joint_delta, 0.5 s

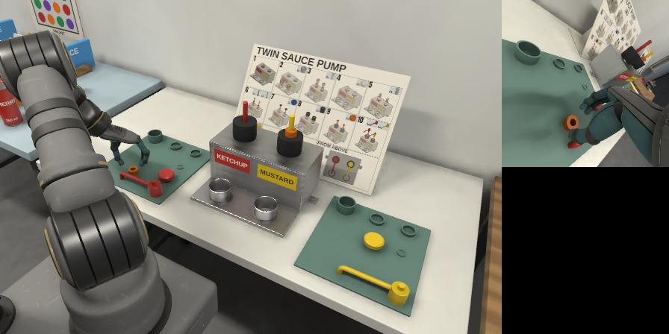R joints -62 49 -9 81 -30 68 126, 400 316 40, 0 0 -100, 58 -82 0, 38, tips 13 14 104, 20 65 106, 6 65 106. Torso joints 534. Base. Camera -136 -322 616, 70 38 -60, 49 -87 2

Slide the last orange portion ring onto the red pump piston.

R499536499494500475517501t500500500i500500499m499500500 B500500500
